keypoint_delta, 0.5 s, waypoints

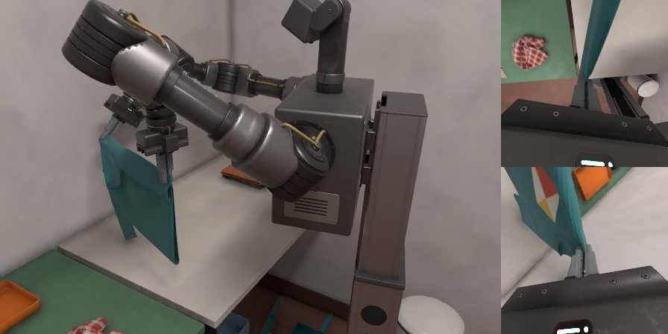R -437 427 1196, -54 71 -46, -54 -71 -46, 4. L -200 423 903, 0 100 0, 76 0 65, 4. Base. Camera 764, 0 40 92, 100 -1 0

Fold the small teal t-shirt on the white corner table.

R532536516491497504495503510 L510536505497500495502500503 B500500500
